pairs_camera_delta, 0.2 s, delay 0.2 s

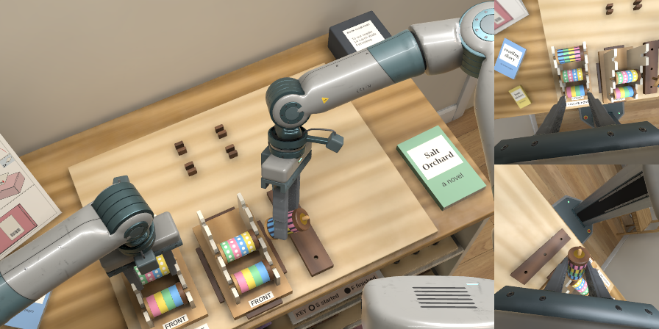R 74 115 1234, 2 85 53, -43 48 -77, 40. L -166 198 1164, 5 49 87, 90 -39 17, 54. Base. Camera 1279, -5 -49 -87

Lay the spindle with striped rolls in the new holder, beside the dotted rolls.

R: position x=-66 y=-24 z=+2 rotation rx=+13.3 ry=-35.2 rz=-5.2 grip=-4 | L: position x=+0 y=+0 z=+0 rotation rx=+0.0 ry=-0.1 rz=+0.0 | base forward=+0 left=+0 turn_left=+0.0
